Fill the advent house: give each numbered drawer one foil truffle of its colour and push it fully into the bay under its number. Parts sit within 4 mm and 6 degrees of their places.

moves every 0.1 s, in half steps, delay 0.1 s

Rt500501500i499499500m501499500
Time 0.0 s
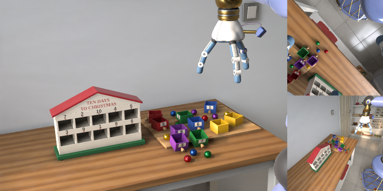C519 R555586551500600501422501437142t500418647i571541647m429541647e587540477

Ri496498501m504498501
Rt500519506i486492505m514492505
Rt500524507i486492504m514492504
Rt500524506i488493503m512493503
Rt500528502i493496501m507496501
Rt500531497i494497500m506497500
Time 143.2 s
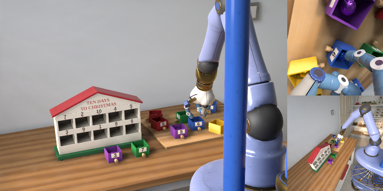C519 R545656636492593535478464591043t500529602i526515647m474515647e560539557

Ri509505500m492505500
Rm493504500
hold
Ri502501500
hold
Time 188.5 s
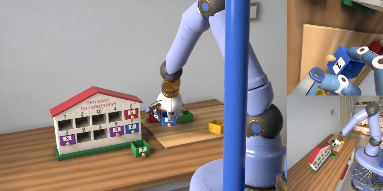C519 R513650613497589546493453588048t500529602i532515648m470515648e546536537

R424498406497484498500
R417502414498486499500
R411504422500486500500
R404508431500484503500
R398510442500484503500
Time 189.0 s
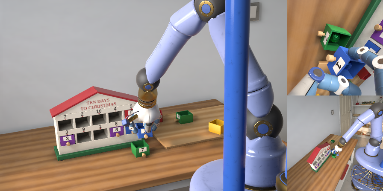C519 R491650590492589545480454587049t500529602i532515648m470515648e542536527

R395514452500486503500
R398514462500488503500
R413510481500488503500
R432508500499490502500
R454504517
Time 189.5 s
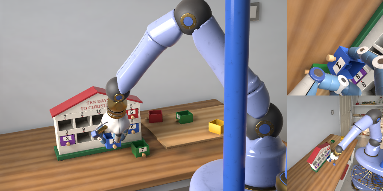C519 R465654580486589544471453584049t500529602i532515648m470515648e529542525

R472500529
R489498521
hold
hold
hold
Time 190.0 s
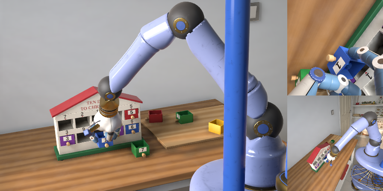C519 R459654584485589544470454583048t500529602i532515648m470515648e525545529

R497500510502498501500
R493500520503496502500
R492500524
R492500524
R492500524
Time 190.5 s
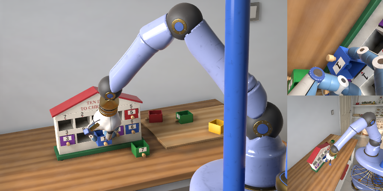C519 R458654588483588544469452582048t500529602i532515648m470515648e524546530

R492500524
R492498524
R492498524
R493498515
hold
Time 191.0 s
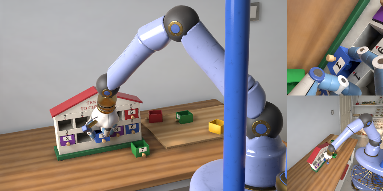C519 R456654595483588544469452582049t500529602i532515648m470515648e522548534

R500500500
hold
Ri506503500m492504500
Ri510506500m490506500
Ri510506500m490506500
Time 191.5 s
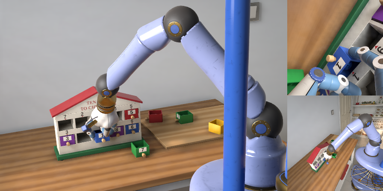C519 R456654595483588545469452582052t500529602i534516648m467516648e522548534

Ri505504499m494504499
Ri499502499m500502499
Ri497501499m502501499
hold
hold
hold
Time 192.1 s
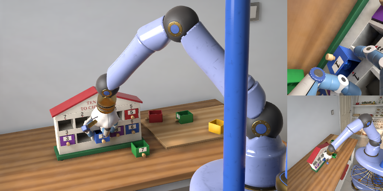C519 R456654595483588545469452582061t500529602i538522647m462521647e522548534

hold
R511502473
R523506450
R539520449e514484473
R548534464
R549528489
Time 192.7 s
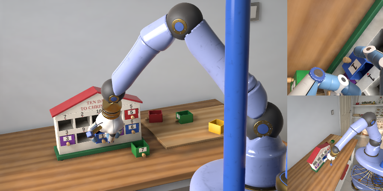C519 R461657586483588545469452582061t500529602i538522647m462521647e524546530

R541512509
R521504521
R504500521
R495496516
R495494514
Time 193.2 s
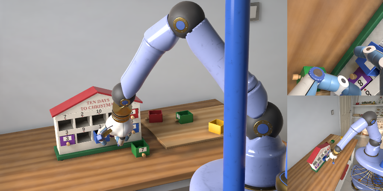C519 R468660589483588545469452582061t500529602i538522647m462521647e525545529

R491496521
R488498529
R490500525
R494500518
hold
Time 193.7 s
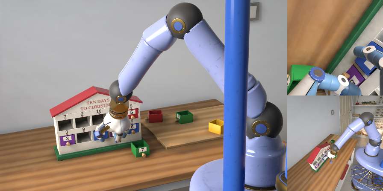C519 R465659595483588544469452582061t500529602i538522647m462521647e524546534

hold
R500498500i499500499
hold
R501498498
R507496485
R516490472497502500500
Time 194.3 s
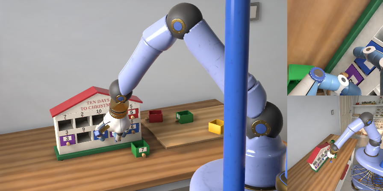C519 R465659595483588544469452582061t500529602i537521646m462521647e524546534

R543482470492516504500
R573478480485534509500
R595482508476552515500
R609486536471566515500
R611488550471572515500
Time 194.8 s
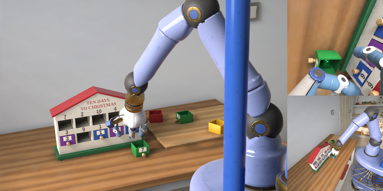C519 R483655592487592537498462593060t500529602i537521646m462521647e535540533

R612486551470574512500
R613486554473576509500
R613490559475578506500
R610492564478580503500
R609494569477580500500
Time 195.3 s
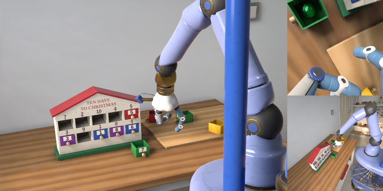C519 R513652606497598519563487576061t500529602i537521646m462521647e548536541

R605494576480582497500
R600498580482582494500
R597500584485580491500
R593502589486578489500
R592504591487580485500
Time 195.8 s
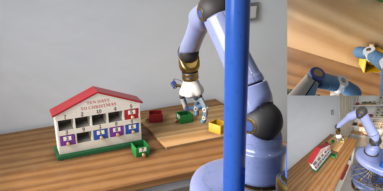C519 R541651626508600499599492513061t500529602i537521646m462521647e547543557

R592506591489578481500
R590504592493578477500
R589504591494576475500
R584506585497570475500
R574508575498560476500
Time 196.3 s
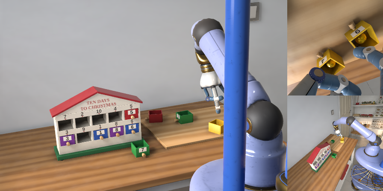C519 R566652650518596479580473447061t500529602i537521646m462521647e546565582

R551516549499542482500
R528524526500524490500
R511514511
R504504505501502498500
hold
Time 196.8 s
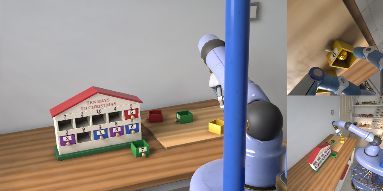C519 R575656659522594472559465428061t500529602i537521646m462521647e554584596

R500500500
R500502500
R500512500
R500524500
R500532500
R500534500
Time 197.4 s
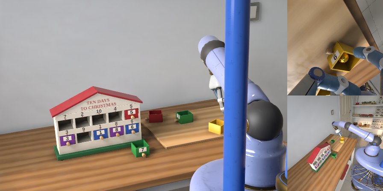C519 R575659659522593472559464428061t500529602i537521646m462521647e554585596

R500528500
R500516500
R500506500
hold
hold
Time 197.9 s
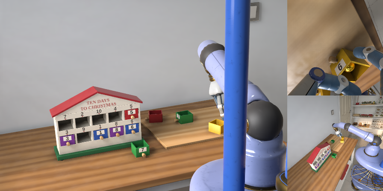C519 R575665659522593472559464428061t500529602i537521646m462521647e554588597

R500500500500498500500
hold
hold
R501498498i492495500m509495499
Ri492496501m509495500
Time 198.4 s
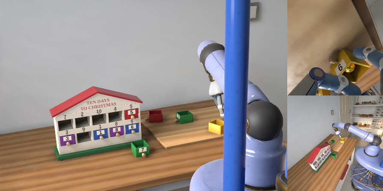C519 R575665659523593473560465428060t500529602i537521646m462521647e553588597

Ri492496501m509495500
Ri492495500m509496500
Ri491495500m509496500
Ri491495499m510496499
Ri491497499
hold
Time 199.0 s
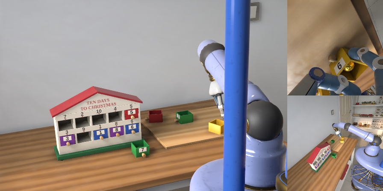C519 R576664658523593473560464428049t500529602i531516648m469516648e553587597

hold
R500486500
R498466499
R494446495502496501500
R487440485499492502500
R467452464498480499500
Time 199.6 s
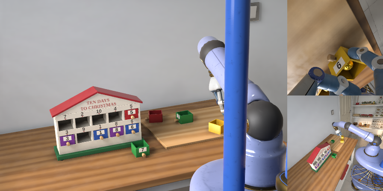C519 R575658658523594473561465429049t500529602i531515649m470515648e553583595

R445472443496466495500
R423486420493452500500
R409494405489444501500
R405496394492438501500
R404496388494436501500
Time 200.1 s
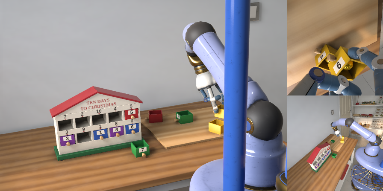C519 R560651642531593479581462454049t500529602i531515649m470515648e539565579

R407496385497436500500
R408496386496436499500
R411496389497438498500
R413498390497436498500
R411498396497436500500
